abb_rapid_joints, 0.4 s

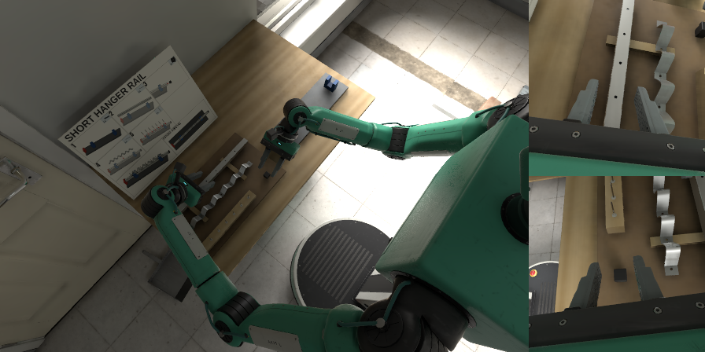R joints 22 10 -30 98 -121 86 -54, 520 29 72, -6 71 -70, 100 8 0, 40. L joints 36 26 -27 71 -100 84 -76, 661 185 52, 0 -72 -70, -100 0 0, 45. Torso joints 723. Base. Camera 297 324 1006, 22 -27 -94, -77 -63 0
T_ROB_R: MoveAbsJ [21.7,9.9,-30.5,98.3,-121.3,86.2,-54.4], vmax, fine, tool0;
T_ROB_R: g_MoveTo 40.0;
T_ROB_L: MoveAbsJ [35.8,25.9,-27.5,71.1,-99.7,83.7,-75.6], vmax, fine, tool0;
T_ROB_L: g_MoveTo 45.5;
Set_torso [723.0];
Set_base [0.0,0.0,0.0];

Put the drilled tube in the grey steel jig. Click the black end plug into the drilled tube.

T_ROB_R: MoveAbsJ [18.7,9.1,-30.1,97.4,-124.8,82.1,-54.1], vmax, fine, tool0;
T_ROB_L: MoveAbsJ [35.2,25.2,-27.8,69.3,-100.1,82.5,-77.3], vmax, fine, tool0;
